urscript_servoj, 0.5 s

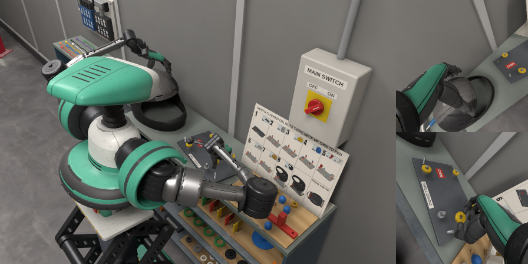R joints 81 46 -94 120 40 -59 58, 454 -41 73, 0 0 -100, 88 48 0, 13, tips 17 27 106, 17 66 108, 7 44 67, -10 41 60, -21 40 54. L joints 93 91 -65 115 89 -73 15, 464 379 311, -1 1 -100, -99 16 1, 96, tips 15 12 123, 21 -106 124, 4 -106 125, -13 -107 122, -28 -104 102. Torso joints 234. Base. Camera -300 -809 1095, 50 60 -62, 76 -65 0
servoj([1.4072, 0.8021, -1.6400, 2.0962, 0.7003, -1.0317, 1.0076]) # right
rq_move(220) # right
set_thumb([0.017, 0.027, 0.106]) # right
set_index([0.017, 0.066, 0.108]) # right
set_middle([0.007, 0.044, 0.067]) # right
set_ring([-0.010, 0.041, 0.060]) # right
set_little([-0.021, 0.040, 0.054]) # right
servoj([1.6164, 1.5917, -1.1316, 2.0025, 1.5500, -1.2702, 0.2700]) # left
rq_move(0) # left
set_thumb([0.015, 0.012, 0.123]) # left
set_index([0.021, -0.106, 0.124]) # left
set_middle([0.004, -0.106, 0.125]) # left
set_ring([-0.013, -0.107, 0.122]) # left
set_little([-0.028, -0.104, 0.102]) # left
set_torso([0.234])
set_base([0.000, 0.000, 0.0000])

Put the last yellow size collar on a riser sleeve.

servoj([1.3815, 0.7204, -1.6564, 2.0809, 0.6921, -1.0025, 0.9504]) # right
rq_move(225) # right
set_thumb([0.017, 0.028, 0.106]) # right
set_index([0.017, 0.064, 0.107]) # right
servoj([1.6158, 1.5927, -1.1324, 2.0027, 1.5507, -1.2689, 0.2696]) # left
set_base([0.000, 0.000, -0.0001])
